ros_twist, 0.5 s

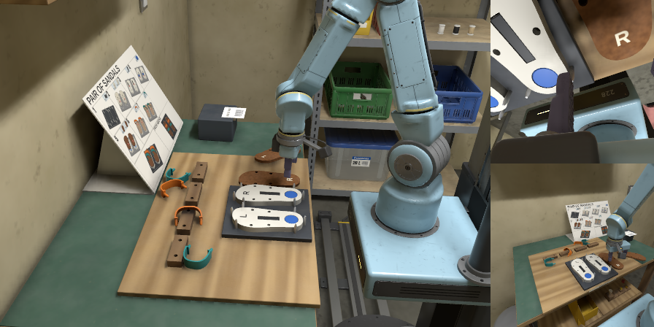R 360 -41 79, 1 0 -100, -23 -97 0, 67. Camera 412 987 718, 5 -86 -52, -100 -6 2

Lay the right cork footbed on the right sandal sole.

twist: {linear: {x: -0.001, y: -0.039, z: -0.041}, angular: {x: 0.00, y: 0.00, z: 0.42}}
gripper: {position: 0.067}
